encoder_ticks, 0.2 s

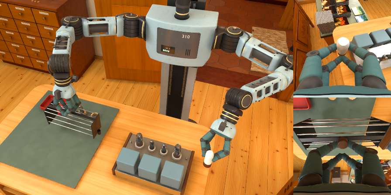R joints 103 66 -95 91 89 -86 -61, 538 -377 178, 21 -1 -98, 8 100 1, 17, tips 18 -15 129, 19 18 131, -19 4 130, -19 -4 130. L joints 89 63 -86 108 -114 51 -56, 611 214 195, 70 -25 -67, -34 -94 0, 19, tips 19 19 130, 19 -16 129, -19 -4 130, -19 4 130. Torso joints 700. Base. Camera 1120 124 976, -67 -18 -72, -26 97 0
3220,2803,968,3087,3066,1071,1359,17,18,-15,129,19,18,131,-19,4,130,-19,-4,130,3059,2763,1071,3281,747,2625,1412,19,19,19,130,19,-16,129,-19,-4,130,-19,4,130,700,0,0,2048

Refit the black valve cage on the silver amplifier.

3251,2721,1000,3093,3086,1011,1446,3,18,18,106,19,-31,88,-19,-42,81,-19,42,81,3059,2764,1071,3281,747,2625,1412,4,19,-18,108,19,31,87,-19,39,83,-19,-39,82,700,0,0,2048
